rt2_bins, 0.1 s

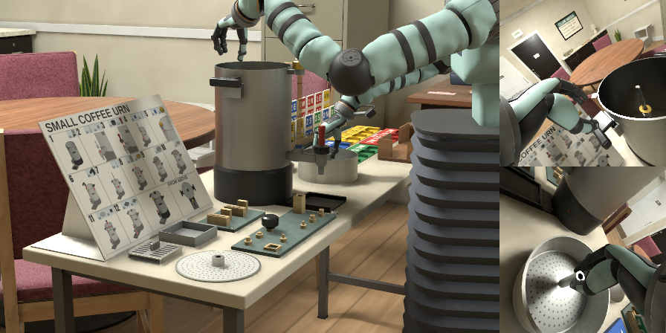R 376 -286 62, 0 0 -100, 91 41 0, 12, tips 13 24 105, 19 49 105, 6 49 105. L 590 44 372, 6 -35 -93, -82 51 -25, 41, tips 13 -12 104, 20 -65 105, 6 -66 106. Base. Camera 311 1824 548, 13 -96 -24, -99 -13 0

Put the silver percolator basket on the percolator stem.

0 128 128 138 128 128 128 255 128 128 128 128 128 128 128 128 128 128 128 128 128 128 128 126 128 128 128 128 128 128 128 128 128 128 128 128
